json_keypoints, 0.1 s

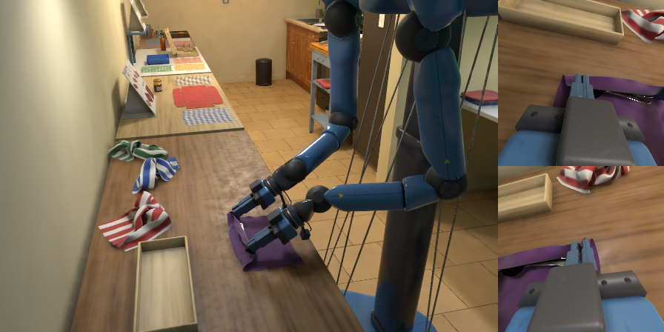R 459 -64 850, 84 -1 -54, -1 -100 0, 9. L 451 132 854, 84 -1 -54, -1 -100 0, 2. Base. Camera 647 1065 1540, -18 -89 -42, -98 21 -2
{"right": {"points": [357.7, -63.1, 915.0, 458.7, -49.5, 850.0, 458.3, -78.7, 849.9]}, "left": {"points": [350.2, 132.3, 919.0, 450.7, 120.5, 853.7, 450.9, 142.5, 853.6]}, "base": [0.0, 0.0, 0.000]}

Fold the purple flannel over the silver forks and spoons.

{"right": {"points": [357.6, -63.2, 915.3, 458.7, -39.4, 850.2, 458.1, -89.5, 850.1]}, "left": {"points": [350.1, 132.2, 919.1, 450.5, 106.6, 853.7, 450.8, 156.7, 853.7]}, "base": [-0.1, 0.0, 0.000]}
